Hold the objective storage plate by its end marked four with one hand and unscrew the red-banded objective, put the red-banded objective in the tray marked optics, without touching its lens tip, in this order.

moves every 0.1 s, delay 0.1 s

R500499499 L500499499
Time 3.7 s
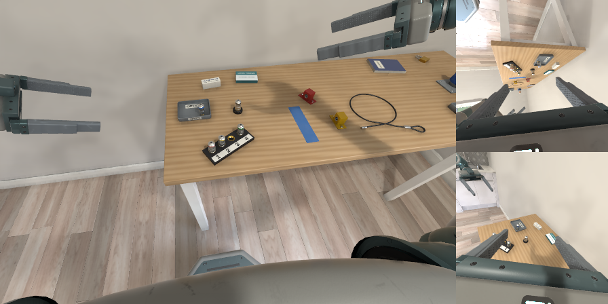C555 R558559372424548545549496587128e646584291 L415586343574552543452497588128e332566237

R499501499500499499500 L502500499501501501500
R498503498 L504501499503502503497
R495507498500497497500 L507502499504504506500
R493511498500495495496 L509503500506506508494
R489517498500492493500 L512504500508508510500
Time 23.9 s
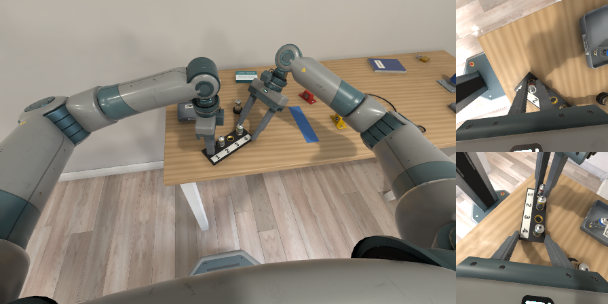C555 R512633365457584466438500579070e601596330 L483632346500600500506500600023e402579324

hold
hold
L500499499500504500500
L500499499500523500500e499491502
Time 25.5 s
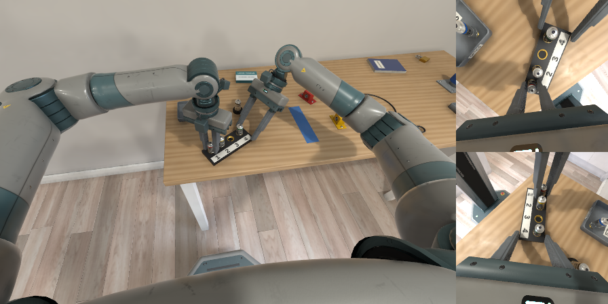C555 R512634365457584466438500579070e601596330 L483632346500600500580500441027e400567326

L499499499500575500500
L500499499500575500500
L499499499500574500500
L499500499500574500500
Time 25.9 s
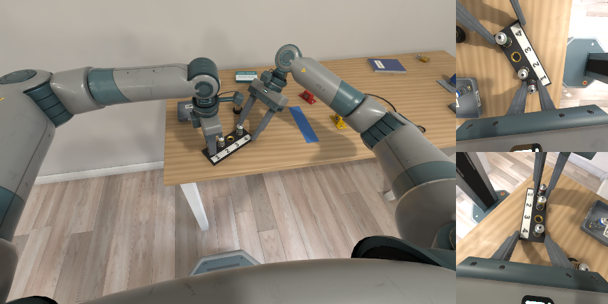C555 R512634365457584466438500579070e601596330 L483632346500600500510500400027e400563327

L499500499500574500500e499490501
L500499500500574500500
L500499500500574500500
L500499499500574500500
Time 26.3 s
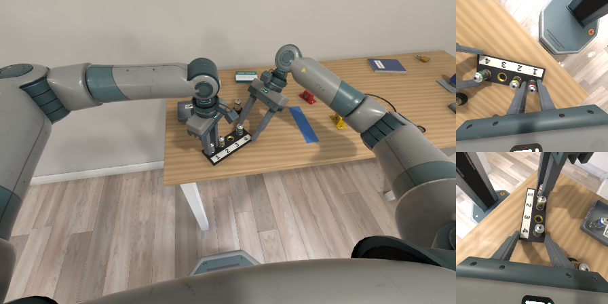C555 R512634365457584466438500579070e601596330 L482633346500600500433500426027e400560327

L500499499500575500500
L499499499500575500500
L499499499500575500500e501492501
L499499499500574500500
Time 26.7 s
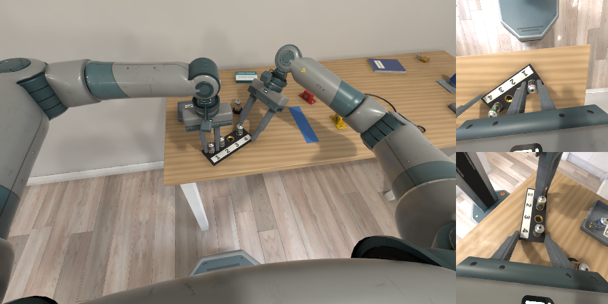C555 R512634365457584466438500579070e601596330 L482633346499600500401499510027e400558327

L500499499500574500500
L500499499500574500500
L499499499500570500500
L499500499500551500500
